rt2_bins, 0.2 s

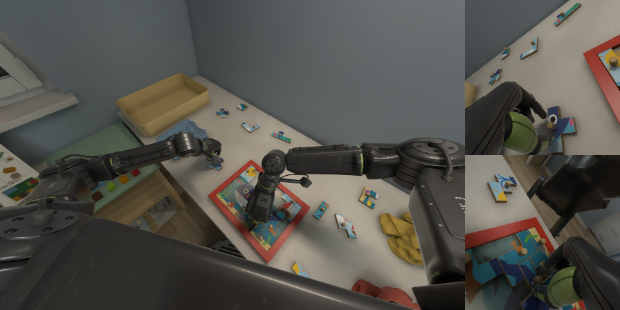R 263 -37 33, 4 6 -100, -100 7 -3, 2, tips 15 34 124, 16 57 126, 6 44 70, -10 41 62, -21 40 56. L 451 187 41, 0 0 -100, -95 30 0, 11, tips 15 -29 125, 15 -65 126, 6 -44 74, -10 -40 66, -21 -39 59. Base. Camera 93 19 606, 57 14 -81, 24 -97 0

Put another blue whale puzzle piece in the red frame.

0 128 128 128 128 128 128 242 128 125 128 128 132 128 128 128 128 128 128 128 128 128 128 128 127 121 128 127 127 244 128 127 128 128 130 128 128 128 128 128 128 128 128 128 128 128 128 128
